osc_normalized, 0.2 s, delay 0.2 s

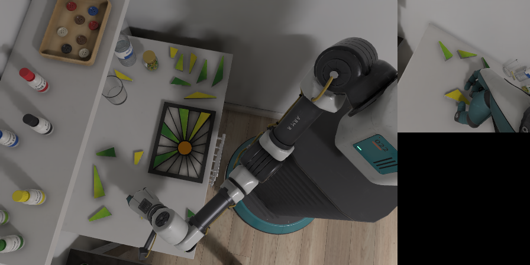R 557 -280 16, 1 -5 -100, 28 -96 5, 16, tips 17 25 106, 17 69 108, 7 44 74, -10 40 66, -21 39 59. Base. Camera 422 -156 1038, -15 -19 -97, -77 64 -1

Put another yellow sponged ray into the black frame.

[0.000, 0.002, -0.046, 0.000, 0.000, 0.000, 0.67, 0.000, 0.000, 0.000, 0.000, 0.000, 0.000, 0.000, 0.000, 0.000, 0.000, 0.000, 0.000, 0.000, 0.000, 0.000, 0.000, 0.000, 0.000]
